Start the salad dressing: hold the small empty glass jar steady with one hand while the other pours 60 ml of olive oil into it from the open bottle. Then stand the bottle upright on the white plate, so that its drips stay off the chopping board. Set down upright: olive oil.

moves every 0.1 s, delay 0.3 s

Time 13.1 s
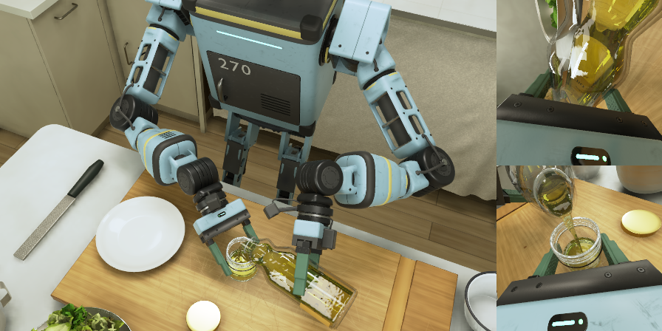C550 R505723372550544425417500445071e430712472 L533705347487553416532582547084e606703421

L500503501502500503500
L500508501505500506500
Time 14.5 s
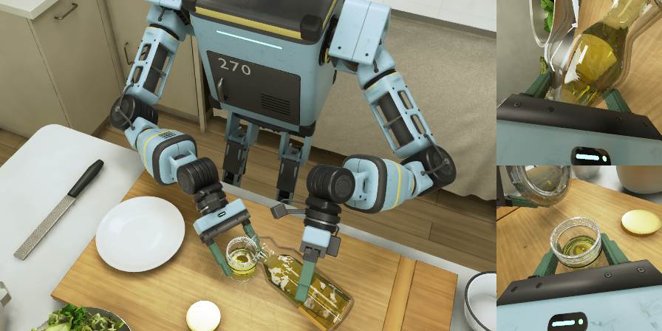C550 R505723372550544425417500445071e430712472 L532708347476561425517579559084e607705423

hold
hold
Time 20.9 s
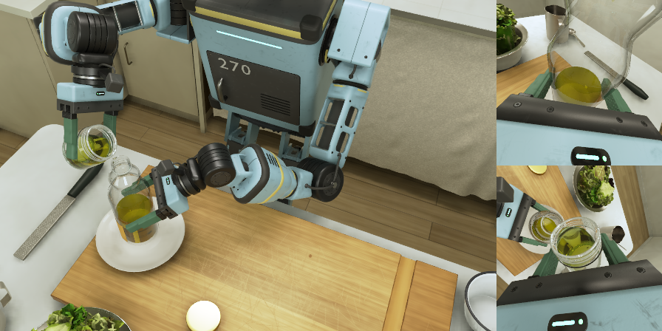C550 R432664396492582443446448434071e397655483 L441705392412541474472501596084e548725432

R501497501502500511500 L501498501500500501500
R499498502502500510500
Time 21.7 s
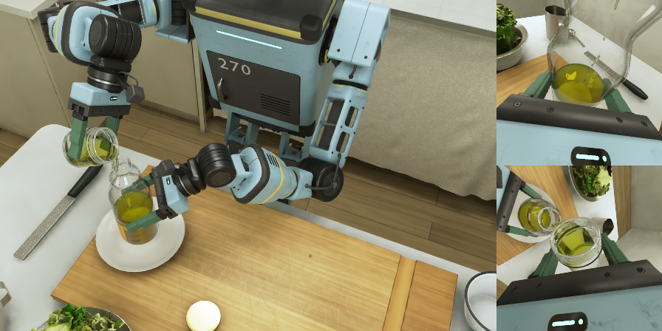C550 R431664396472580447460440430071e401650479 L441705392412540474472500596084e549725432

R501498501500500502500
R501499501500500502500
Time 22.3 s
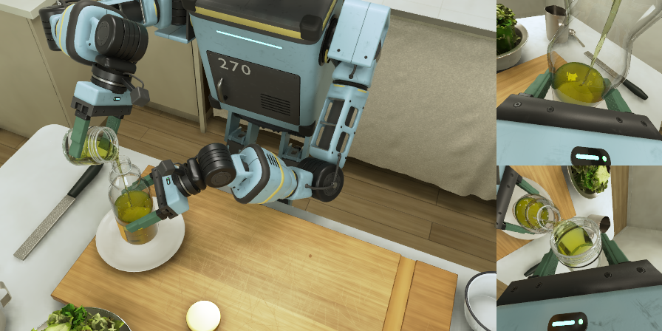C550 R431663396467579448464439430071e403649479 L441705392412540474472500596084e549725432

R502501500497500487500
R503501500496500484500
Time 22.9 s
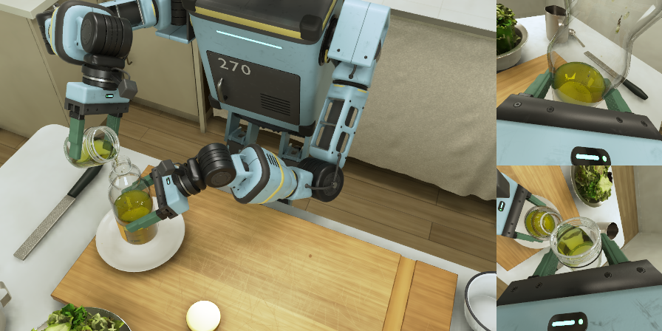C550 R433664395484582445451445433071e400652480 L441705392412540474472500596084e549725432

hold
hold
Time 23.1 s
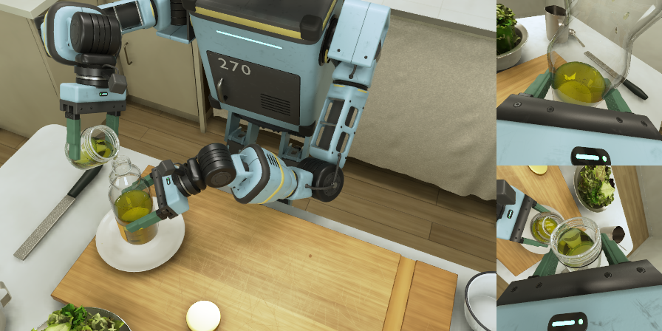C550 R433664396493582442445449434071e397655482 L441705392412540474472500596084e549725432

hold
hold
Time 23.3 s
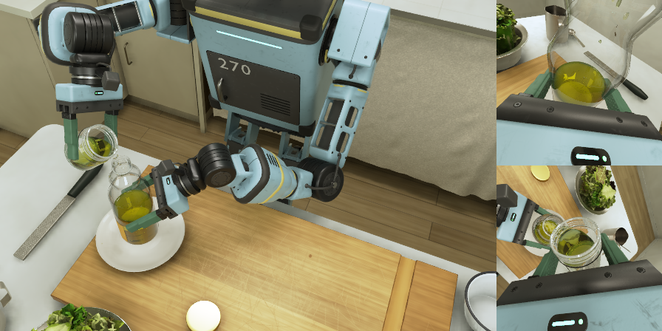C550 R432664396497581442442451435071e396657483 L441705392412540474472500596084e549725432

hold
hold
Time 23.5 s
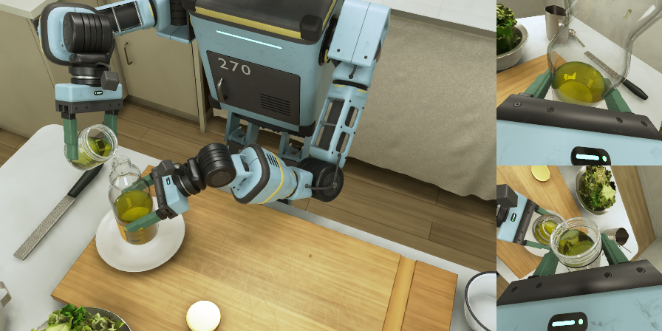C550 R432664396497581442442451435071e396657483 L441705392412540474472500596084e549725432

hold
hold
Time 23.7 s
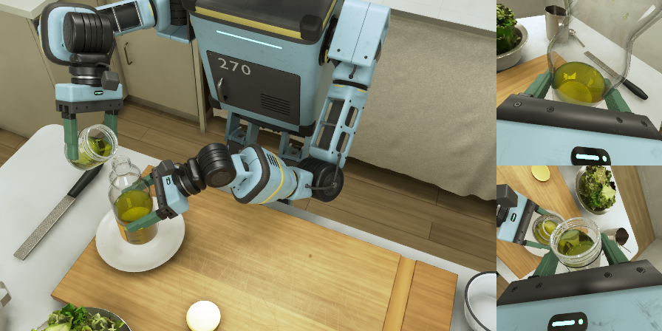C550 R433664396497581442443451435071e396657483 L441705392412540474472500596084e549725432

hold
R500499501
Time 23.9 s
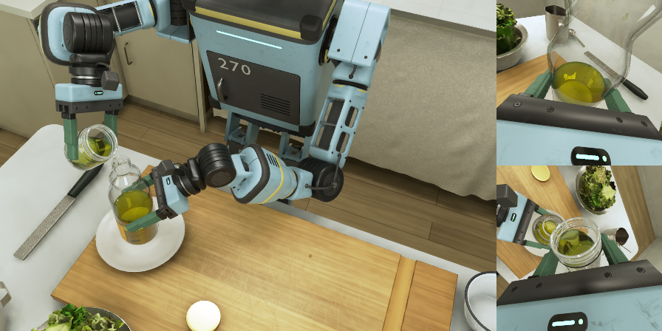C550 R432664396497581442443451435071e396657483 L441705392412540474472500596084e549725432

hold
hold
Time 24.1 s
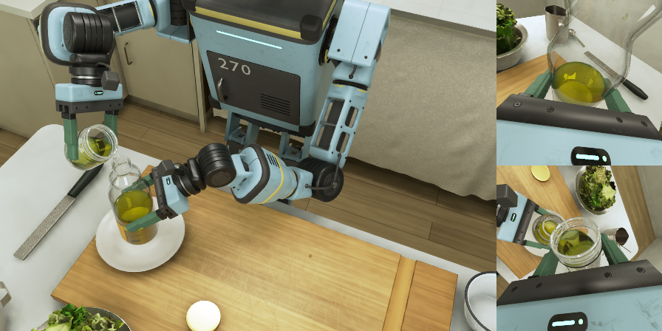C550 R433664396497581442443451435071e396657483 L441705392412540474472500596084e549725432

R500498501499500497500
R499498503498500493500
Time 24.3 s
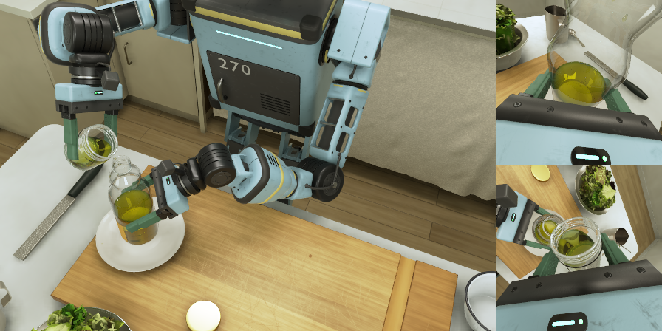C550 R432664396497581442443451435071e396657483 L441705392412540474472500596084e549725432

R498498505497500489500
R497498506496500486500
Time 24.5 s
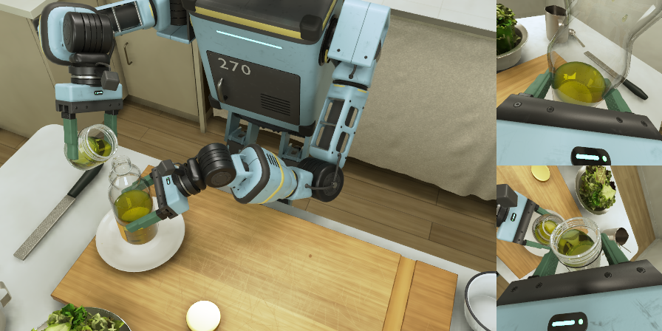C550 R432664396497581442442451435071e396657483 L441705392412540474472500596084e549725432

R497498507496500484500
R498499509496500483500
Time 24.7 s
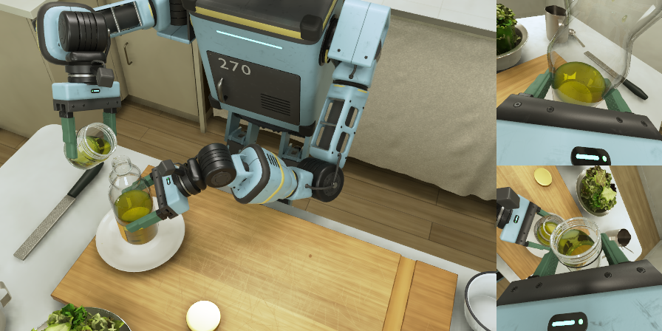C550 R432664396503580440439454435071e395658484 L441705392412540475472500596084e549725432

R499500510496500483500
R499501511496499483500
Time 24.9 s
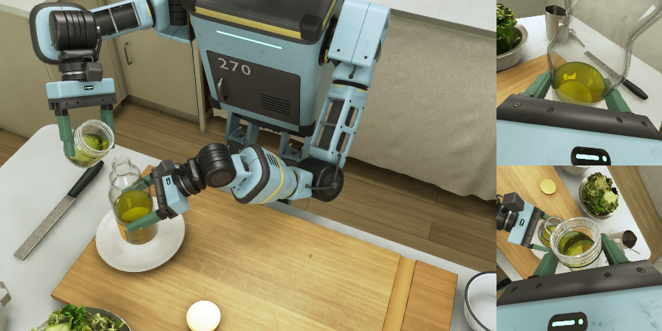C550 R431663398512577438434459437071e392661487 L441705392412540475472500596084e549725432

R499502513496499483500
R499503514495500483500
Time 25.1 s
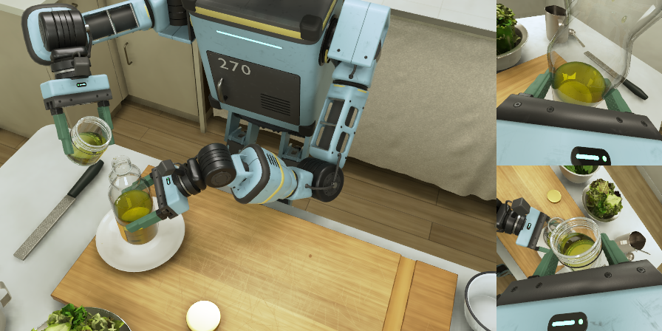C550 R431663399521573436429466438071e389665490 L441705392412540475472500596084e549725432

R500504515495500483500
R500505516496500483500
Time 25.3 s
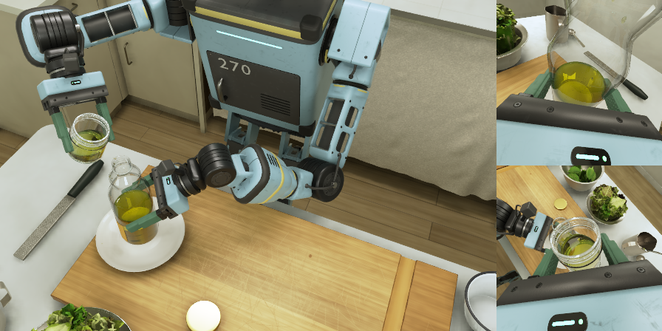C550 R431664402531568434426474438071e386669494 L441705392412540475472500596084e549725432

R500505515497500484500
R500504514497500487500
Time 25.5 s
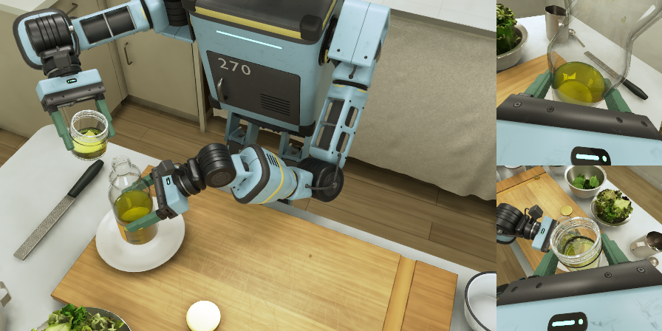C550 R431665405539561431422482440071e384674499 L441705392412540475472500596084e549725432

R501503511497500490500
R501503508498500493500
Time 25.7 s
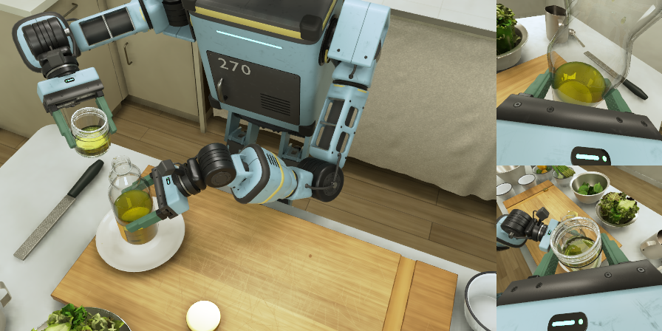C550 R430666408546554430421490440071e381679504 L441705392412540475472500596084e549725432

R501502505499500496500
hold
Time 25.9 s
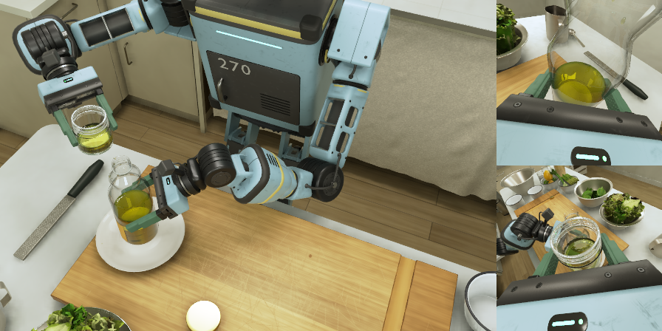C550 R431667411551548429420496440071e380683509 L441705392412540475472500596084e549725432

hold
hold
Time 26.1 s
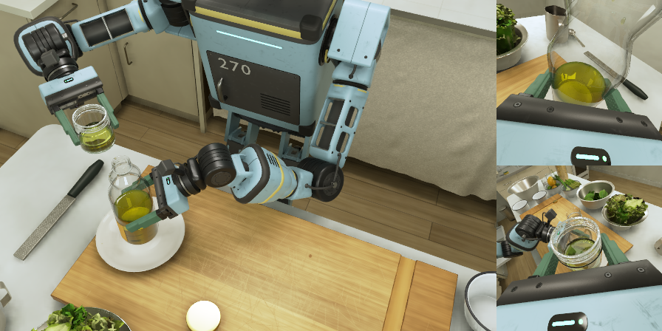C550 R431668413553545428420499440071e379685512 L441705392412540474472500596084e549725432

hold
hold
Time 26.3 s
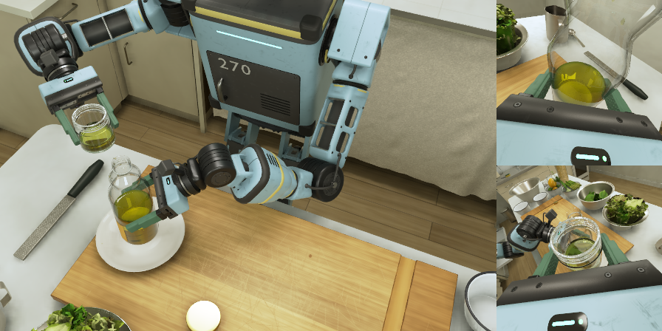C550 R431667413554544428420500440071e379686513 L441705392412540474472500596084e549725432

R501500500
hold
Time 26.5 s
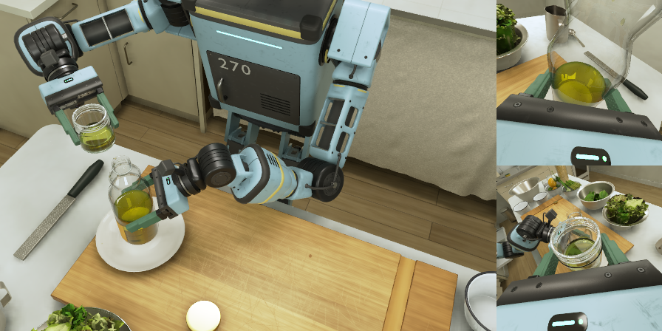C550 R431668413553544428420500440071e379686513 L441705392412540474472500596084e549725432

hold
hold
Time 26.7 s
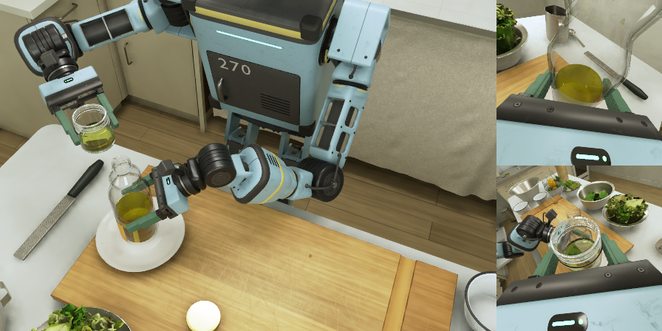C550 R431668413553544428420500440071e379686513 L441705392412540474472500596084e549725432

L500499500
L500501500
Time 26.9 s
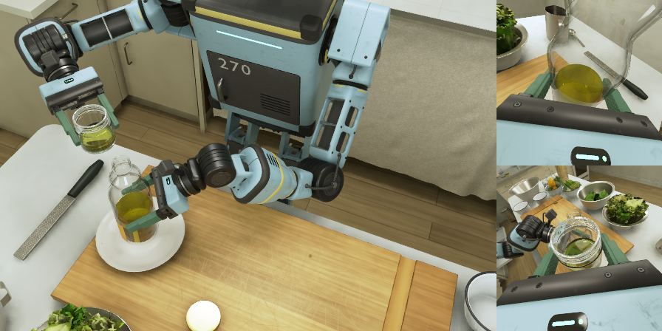C550 R431668413553544428420500440071e379686512 L441705392412540474472500596084e549725432

L500503501
L501504501
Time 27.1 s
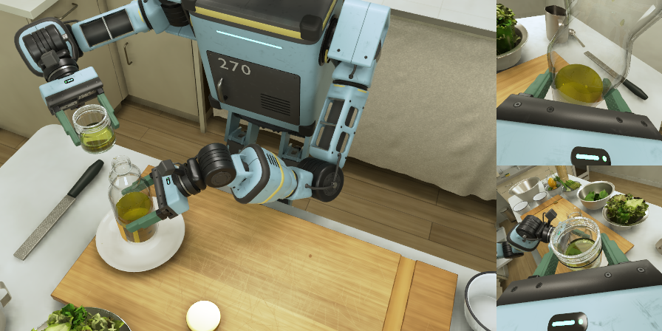C550 R431668413553544428420500440071e379686512 L441705392412540474472500596084e549725432

L501504501
L501504500
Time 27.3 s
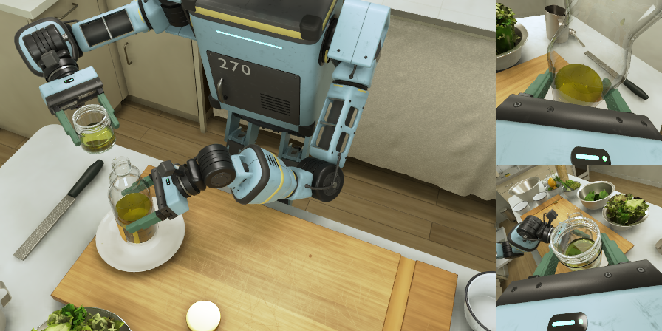C550 R431668413553544428420500440071e379686512 L440706392412540475472500596084e549725432

L501504500
L501504501
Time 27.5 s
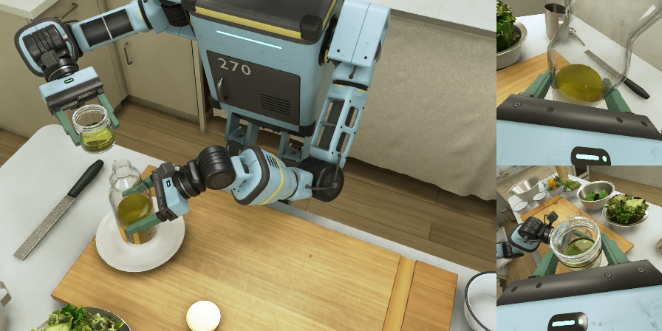C550 R431668413553544428420500440071e379686512 L441708392412540474472500596084e549726433

L501498501
hold
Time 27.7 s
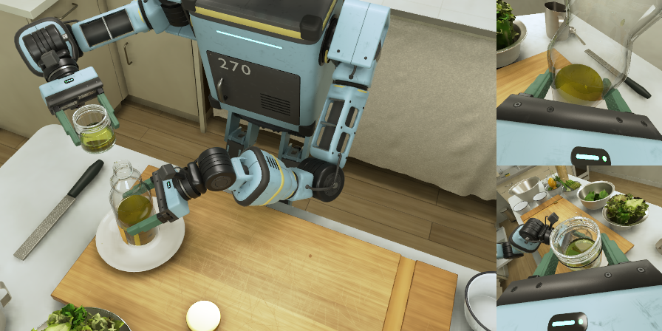C550 R431668413553544428420500440071e379686512 L441709392412540474472500596084e549726433

L500498500
hold
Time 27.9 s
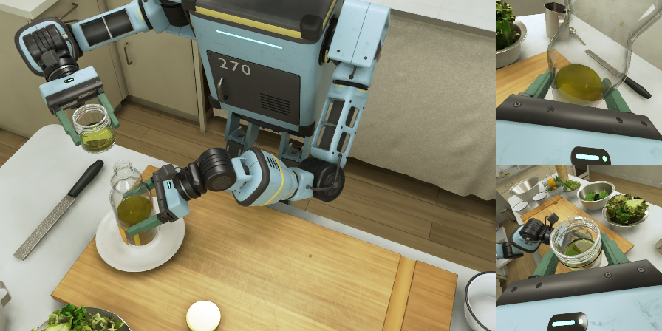C550 R431668413553544428420499440071e379686513 L441709392412540474472501596084e550726433

hold
hold
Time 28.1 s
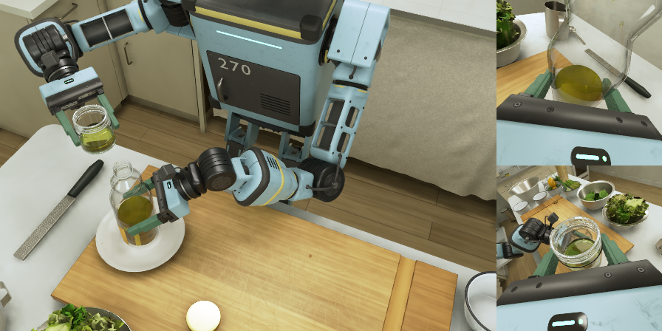C550 R431668412553544428420500440071e379686513 L441709392412541475472500596084e549726433

L500500500500500500526
L500500501
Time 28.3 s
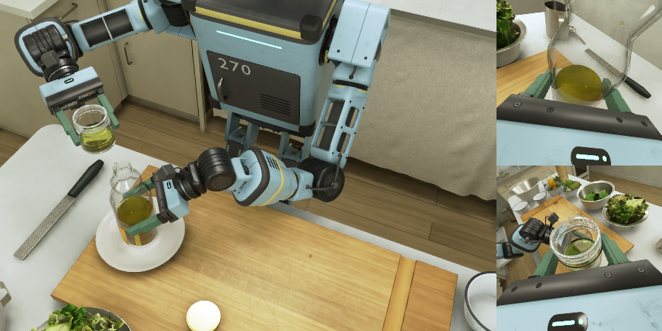C550 R431668413553544428420500440071e379686512 L441709392412541475472500596084e549726433

hold
hold
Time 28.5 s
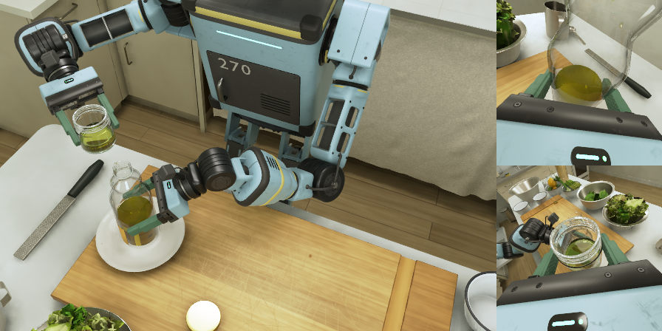C550 R431668413553544428420500440071e379686512 L441709392412541475472500596084e549726433

L503500500
L513499503
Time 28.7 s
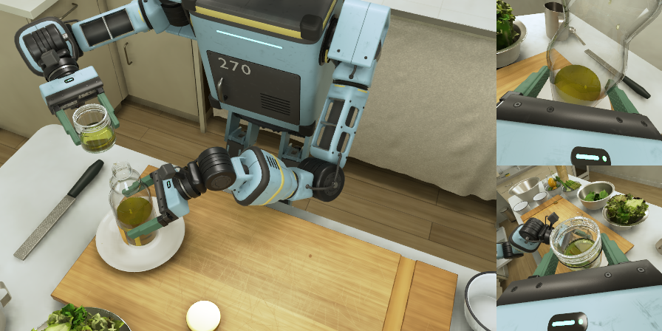C550 R431668413553544428420499440071e379686513 L441708392412540475472500596109e549726433

L525498506
L538495508501498499500
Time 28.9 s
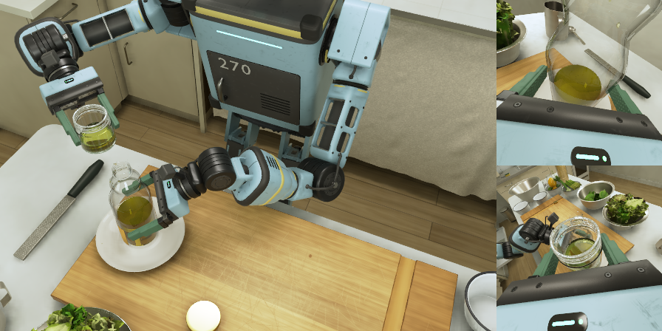C550 R431668413553544428420500440071e379686513 L441709392412541475472500596110e549726433

L546492507501496498500
L550490503502494497500
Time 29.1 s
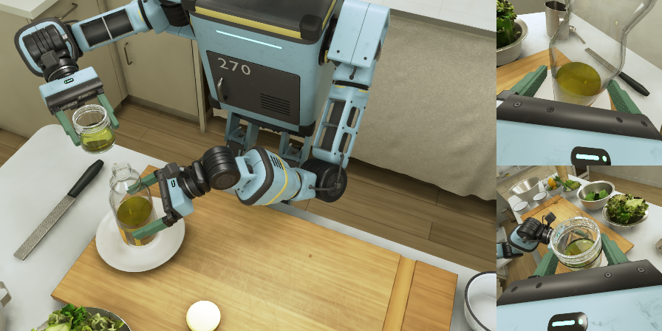C550 R431668413554544428420500440071e379686512 L444708393412541475472500596110e551727433

R502500502 L551490498503492496500
R507502505 L551489493503491496500
